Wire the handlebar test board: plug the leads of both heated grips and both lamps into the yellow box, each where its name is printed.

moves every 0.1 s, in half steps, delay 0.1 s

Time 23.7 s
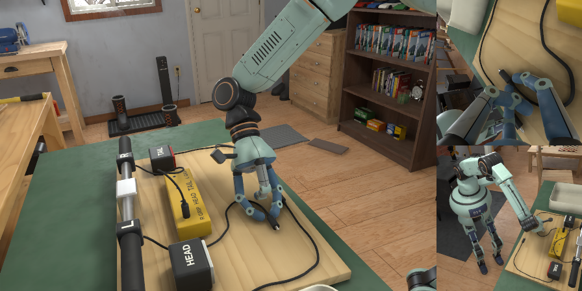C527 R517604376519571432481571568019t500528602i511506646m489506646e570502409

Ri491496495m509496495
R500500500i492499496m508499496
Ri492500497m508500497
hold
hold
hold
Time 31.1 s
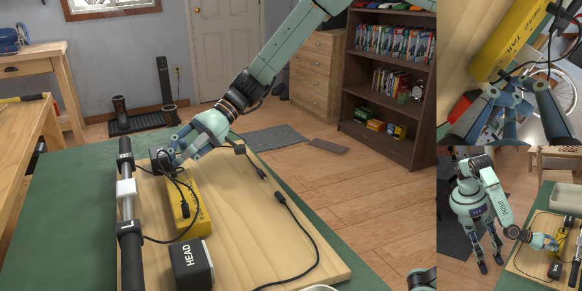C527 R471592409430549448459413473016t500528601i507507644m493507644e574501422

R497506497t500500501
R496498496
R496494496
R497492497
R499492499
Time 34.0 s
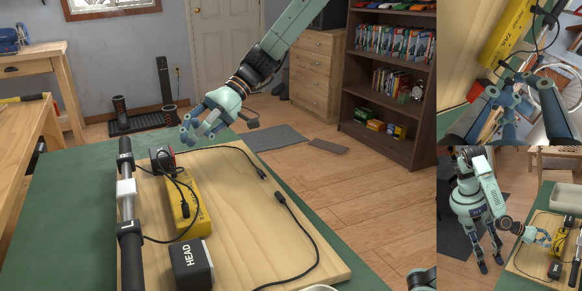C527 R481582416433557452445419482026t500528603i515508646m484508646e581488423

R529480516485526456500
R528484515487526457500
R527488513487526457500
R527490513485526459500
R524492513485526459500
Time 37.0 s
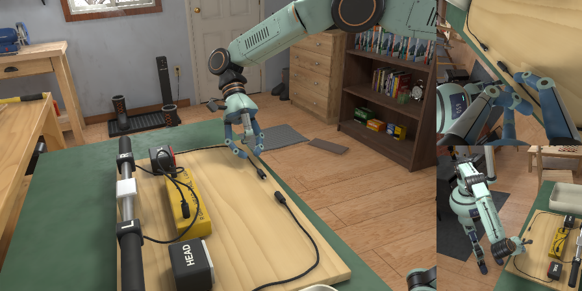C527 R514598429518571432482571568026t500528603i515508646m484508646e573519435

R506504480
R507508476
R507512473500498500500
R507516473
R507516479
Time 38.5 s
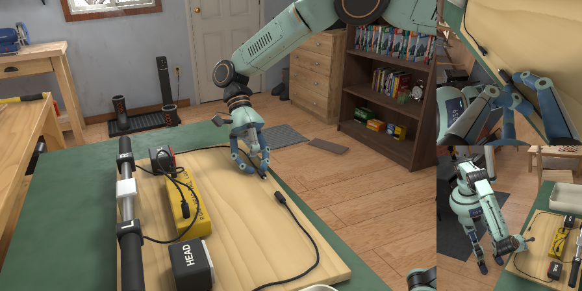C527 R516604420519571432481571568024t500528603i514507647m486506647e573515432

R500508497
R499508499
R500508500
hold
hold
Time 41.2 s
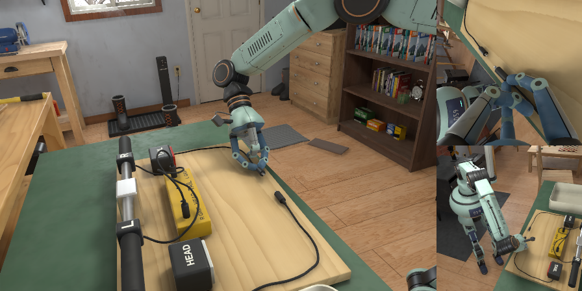C527 R516604420519571432481571568012t500528602i507499642m493498643e573514431

Rt500500498m516498489
hold
hold
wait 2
Rt500500501i488498493m511499493
Rt500500502i482497489m517498489
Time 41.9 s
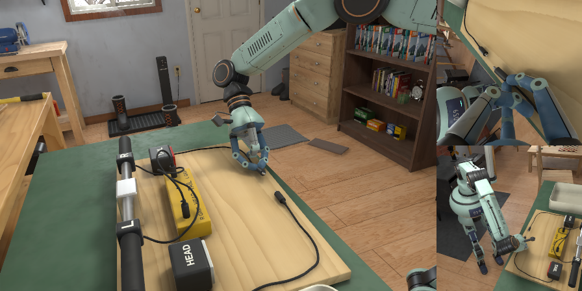C527 R516604420519571432481571568012t500528600i507499642m493498642e573514431

hold
Ri483497489
hold
Rt500500498
hold
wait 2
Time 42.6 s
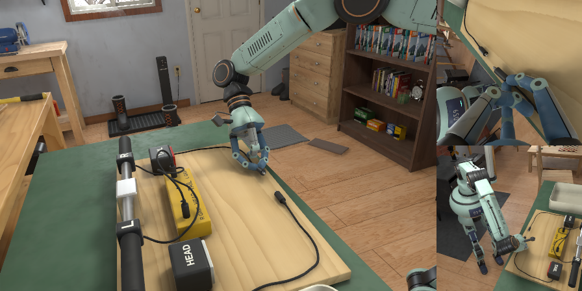C527 R516604420519571432481571568012t500528601i507499642m493498642e573514431

R499482499
R496464496501498501500
R490454493504490513500
R486450488510484524500
R480450486512480533500
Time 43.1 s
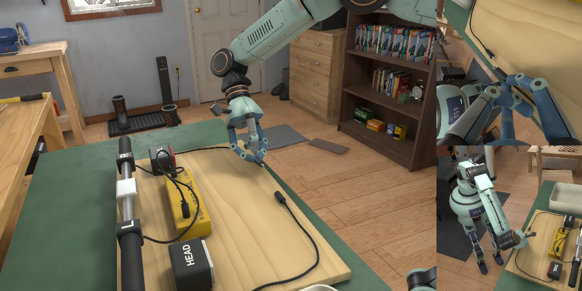C527 R515596419517573434473568569012t500528600i507499642m493498642e574509430

R476452481514476537500
R473458478515474541500
R472464480515474541500
R472466480514474540500
R472470480515474538500
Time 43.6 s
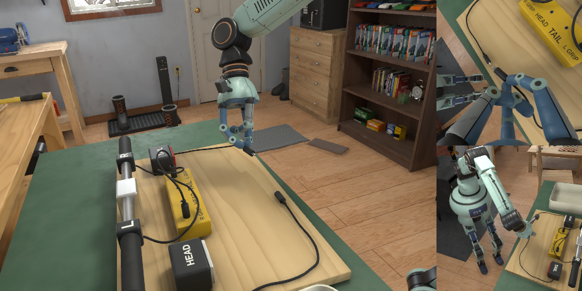C527 R507585414502585447437542565012t500528600i507499642m493498642e579492422

R471474478516474540500
R471478478515474541500
R472480480514474540500
R472480480514476540500
R472484480514476540500
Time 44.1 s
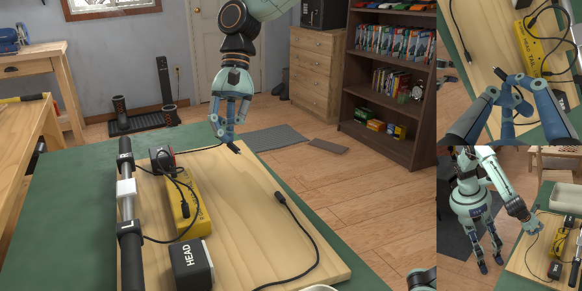C527 R500579409483588456414509551012t500528600i507499642m493498642e584481415

R471486478515474541500
R472488480515474541500
R473488481514476540500
R472490480514476540500
R471494481514474540500
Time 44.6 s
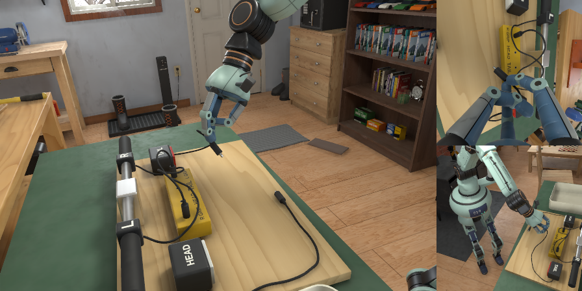C527 R490575403458582461410466526012t500528600i507499642m493498642e588476411

R472496483515474541500
R473498484515474541500
R475498483515474541500
R476502484515474541500
R476504487515474541500
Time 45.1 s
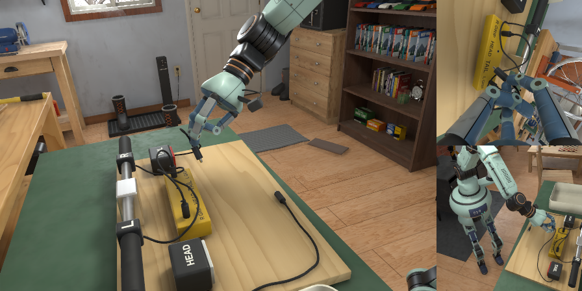C527 R482574397439568458426432498012t500528600i507499642m493498642e587476410

R479508487514474540500
R480514488515474541500
R485520493514476540500
R492534497509484527500
R497546500504492513500
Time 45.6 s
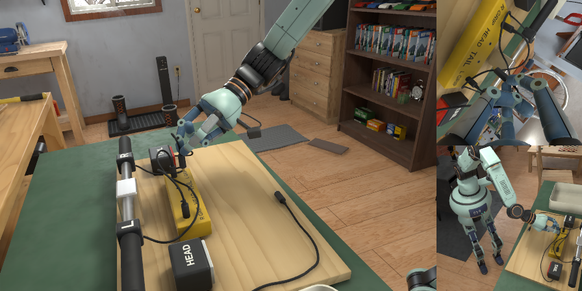C527 R477578394429550450458413474012t500528600i507499642m493498642e582483412

R496544501
R493534504
R487518507
R484506510
R484500510
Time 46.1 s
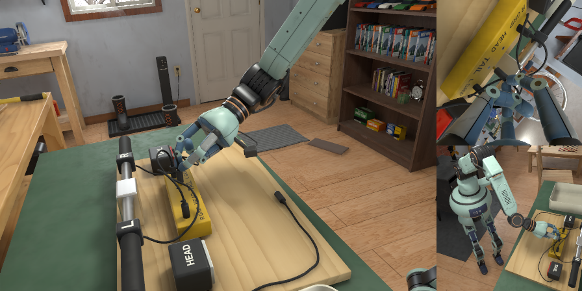C527 R475586395429548449461412472012t500528600i507499642m493498642e577491414

R487500507
hold
hold
hold
R500502500501500499500
R500504500504500499500
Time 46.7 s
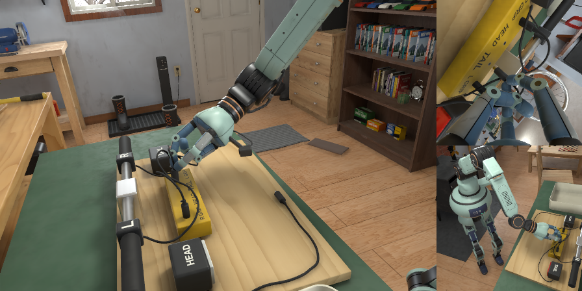C527 R473586397429548449461412472012t500528600i507499642m493498642e576492415

R501506499504500499500
R501508499503500497500
R500508500
R499508499
R500508500
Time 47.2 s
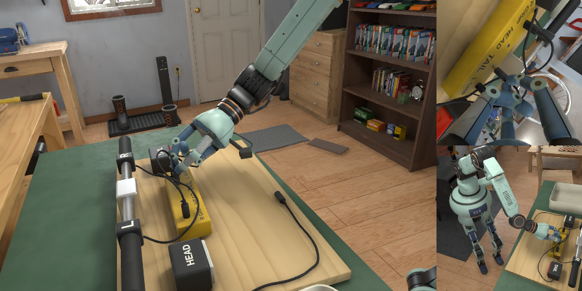C527 R473588397430551450459414470012t500528600i507499642m493498642e576493414

R500508500
R501512501
R501518501
R503520503
R503522503
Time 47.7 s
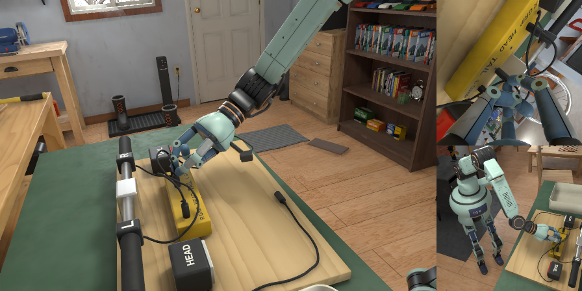C527 R473590397429550450460413470012t500528600i507502643m493501643e575494415

R501524501t500500501
R501528501t500500502i483492488m517493488
R499526501
R499520501i483491488m517492488
hold
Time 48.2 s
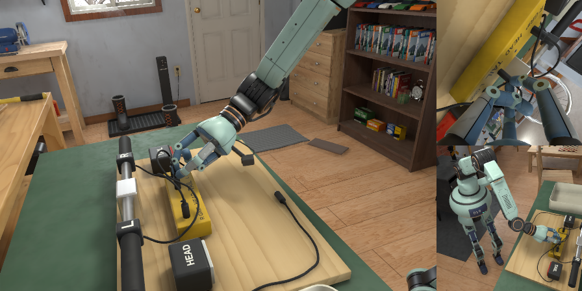C527 R474592397429549450460413470015t500528602i507506643m493505644e574496415

Rt500500498
R496508499
R494500497
R494496497
R496494499
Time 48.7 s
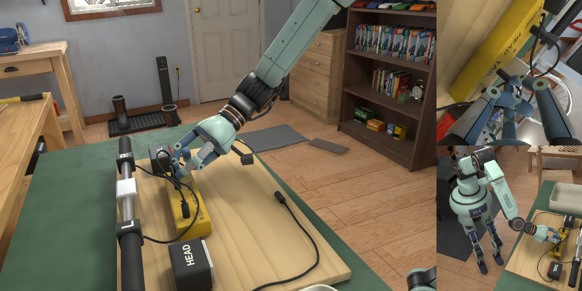C527 R473592397429550450460413470013t500528600i507503643m493502643e575495415

R497494500
R500494500t500500502i483496489
Rm517498489
Ri483498490m517499490
hold
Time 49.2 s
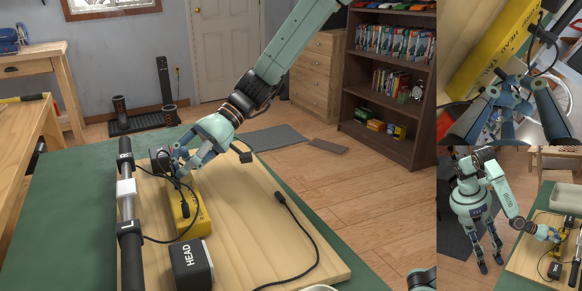C527 R473591396430551450459414470012t500528602i507499642m493498642e575494415

Rt500500498
Ri503503501m496503501
Ri509505501m491505501
Ri508505500m492505500
Rt500500501i509506501m490506502
Ri505505503m495506503
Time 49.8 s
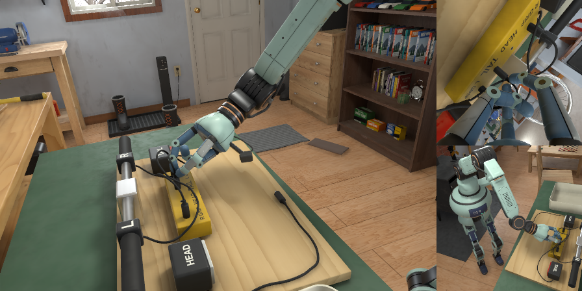C527 R473590397429550450459414470020t500528600i513503642m488502642e575494415

Rt500500502i501504504m498505504
Rm500504503
Ri498501501m501502502
hold
hold
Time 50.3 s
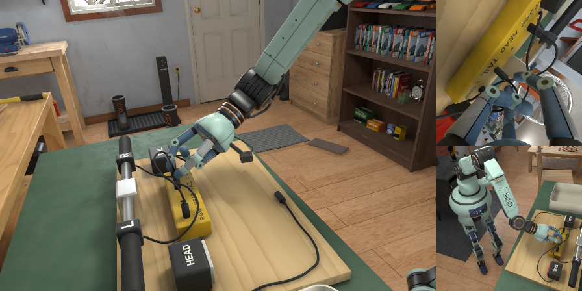C527 R473590397429550450459414470026t500528602i516508646m485508646e575494415

R511490509
R527480519501500499500
R541468522509498497500
R548466521516492493500
R549466513528486489500
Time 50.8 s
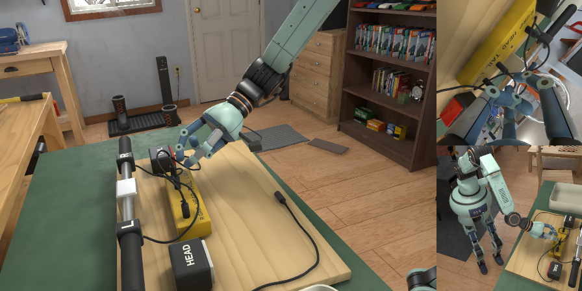C527 R480585400431554452459416466026t500528602i516508646m485508646e579488416

R547470505538482485500
R547474496544478482500
R544480491547478482500
R541484488547480482500
R540486484547480482500
